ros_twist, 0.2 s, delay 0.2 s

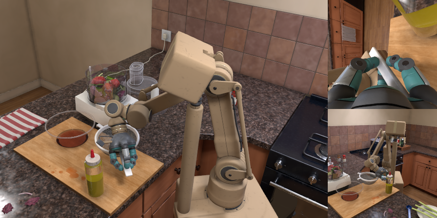R 71 406 1024, -71 -12 -69, 68 11 -73, 19, tips 0 -18 118, 18 10 119, -18 10 119. Camera -832 458 1842, 83 -17 -53, -17 -98 5

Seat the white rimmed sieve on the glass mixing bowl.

twist: {linear: {x: 0.004, y: 0.001, z: 0.010}, angular: {x: 0.00, y: 0.00, z: 0.00}}
gripper: {position: 0.004}
thumb: {thumb_x: 0.000, thumb_y: 0.000, thumb_z: 0.000}
index: {index_x: 0.000, index_y: 0.000, index_z: 0.000}
middle: {middle_x: 0.000, middle_y: 0.000, middle_z: 0.000}
